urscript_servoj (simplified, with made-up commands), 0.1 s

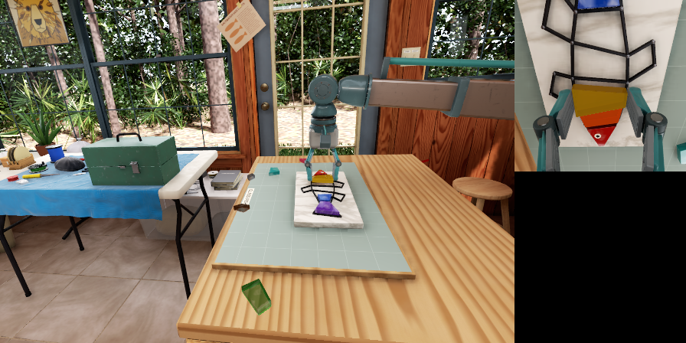R joints 18 95 139 152 0 -96 -99, 759 -234 57, 0 0 -100, 99 -16 0, 55. Torso joints 603. Base. Camera 944 466 346, -1 -93 -36, -100 3 -6
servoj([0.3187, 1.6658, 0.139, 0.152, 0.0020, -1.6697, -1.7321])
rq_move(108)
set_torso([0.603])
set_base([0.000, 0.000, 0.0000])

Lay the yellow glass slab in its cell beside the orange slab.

servoj([0.3187, 1.6545, 0.138, 0.152, 0.0018, -1.6579, -1.7320])
rq_move(129)
